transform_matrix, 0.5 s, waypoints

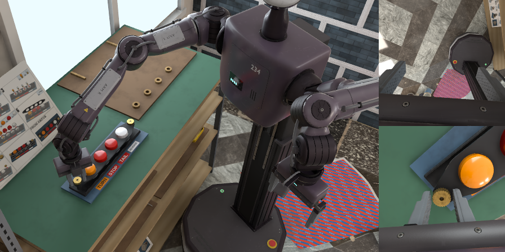R 644 -211 71, 0 0 -100, -99 16 0, 33. L 340 384 408, 0 0 -100, 0 -100 0, 110. Base. Camera 889 632 1247, -44 -51 -74, -79 61 5
right matrix: -0.161 -0.987 -0.002 0.644 -0.987 0.161 0.004 -0.211 -0.003 0.002 -1.000 0.071; gripper: 0.033
left matrix: 1.000 0.000 -0.002 0.340 0.000 -1.000 -0.003 0.384 -0.002 0.003 -1.000 0.408; gripper: 0.110
base: 0.000 0.000 0.000

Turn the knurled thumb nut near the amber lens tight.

right matrix: -0.161 -0.987 -0.001 0.643 -0.987 0.161 0.004 -0.211 -0.003 0.002 -1.000 0.072; gripper: 0.020
left matrix: 1.000 0.000 -0.002 0.340 0.000 -1.000 -0.002 0.383 -0.002 0.002 -1.000 0.408
